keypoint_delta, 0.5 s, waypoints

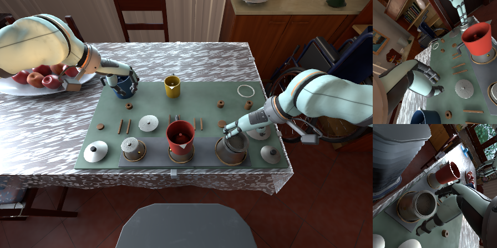R 171 417 219, 14 98 11, -99 14 2, 81, tips 13 -10 103, 18 89 104, 3 90 105. L -173 350 329, -1 100 0, -87 -1 -50, 15, tips 12 -26 104, 18 -53 105, 4 -53 105. Head 0 49. Camera 1320, 0 85 52, 100 0 0

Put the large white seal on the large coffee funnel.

R505516502500500499500501499t500498499i500503499m500502499 L500500500496500498504500502t500500500i500500500m500500500
